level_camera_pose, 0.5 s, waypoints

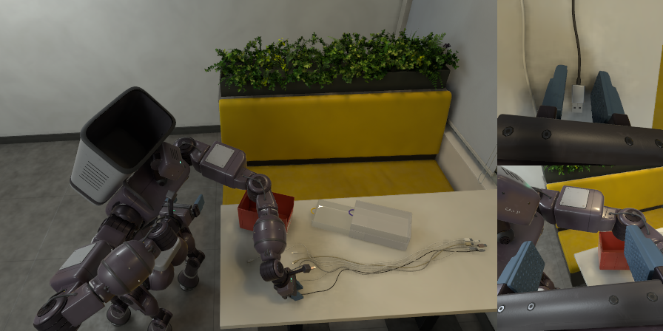R -236 911 879, 30 7 95, 95 -15 -28, 94. L 147 1308 760, 58 82 -3, -6 0 -100, 31. Camera 1329, -2 66 75, 100 3 0
R441728470530507595595485472094 L537827440558582497494500400031

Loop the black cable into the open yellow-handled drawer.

L537828440558582497494500400000
